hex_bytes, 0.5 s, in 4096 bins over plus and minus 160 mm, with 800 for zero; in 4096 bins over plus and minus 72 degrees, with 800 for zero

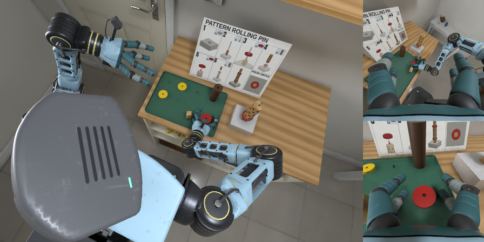R 170 851 319, 43 37 82, 88 0 -47, 66, tips 19 -41 131, 19 41 131, -19 41 131, -19 -41 131. L -82 465 339, 89 44 -7, 10 -36 -93, 112, tips 19 66 131, 19 -66 131, -19 -66 131, -19 66 131. Base. Camera 894, 4 95 32, 100 -4 0

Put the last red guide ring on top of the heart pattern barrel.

7A780681D80B8027FB697800800800800800800800800800800800800800800800800800800000800800800800800800800800800800800800800800800
